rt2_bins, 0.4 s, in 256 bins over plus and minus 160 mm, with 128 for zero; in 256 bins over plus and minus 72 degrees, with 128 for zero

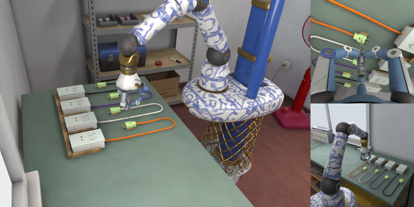R 549 128 104, 0 -1 -100, 99 -17 0, 9, tips 0 -13 132, 9 6 132, -12 4 132. Base. Camera 831 964 686, -36 -76 -54, -92 40 5

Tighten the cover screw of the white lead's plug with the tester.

0 122 128 128 128 126 142 255 128 128 129 129 128 130 127 129 129 128 128 128
